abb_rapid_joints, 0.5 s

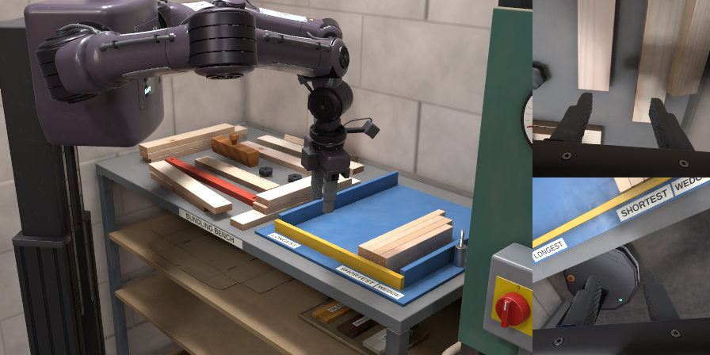R joints 104 25 -110 95 -70 17 -48, 482 -61 178, -6 12 -99, 47 -87 -13, 43. L joints 94 70 -110 60 -75 10 41, 465 588 119, 1 0 -100, 65 76 0, 59. Torso joints 817. Base. Camera 529 -1267 685, -12 93 -36, 99 12 -1
T_ROB_R: MoveAbsJ [103.7,24.9,-109.8,94.5,-69.7,16.6,-47.9], vmax, fine, tool0;
T_ROB_R: g_MoveTo 42.5;
T_ROB_L: MoveAbsJ [93.9,69.6,-110.5,59.8,-75.4,9.6,40.6], vmax, fine, tool0;
T_ROB_L: g_MoveTo 58.9;
Set_torso [816.9];
Set_base [0.0,0.0,0.0];

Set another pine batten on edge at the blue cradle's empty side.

T_ROB_R: MoveAbsJ [103.8,25.0,-109.7,94.8,-69.8,16.6,-47.7], vmax, fine, tool0;
T_ROB_L: MoveAbsJ [82.4,44.1,-127.8,22.4,-64.4,36.3,38.8], vmax, fine, tool0;
Set_torso [816.0];
Set_base [0.0,-0.1,0.0];
